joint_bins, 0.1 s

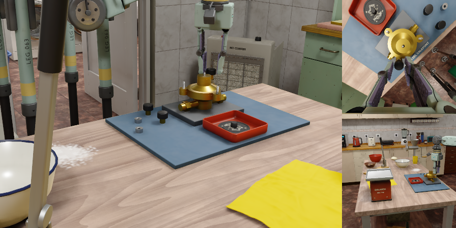R joints -72 110 80 111 68 92 13, 655 97 112, 0 0 -100, -82 -58 0, 28. Torso joints 501. Camera 1341 -631 371, -70 61 -36, 65 76 2

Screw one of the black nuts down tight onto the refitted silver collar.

127 131 130 128 126 126 107 60 128
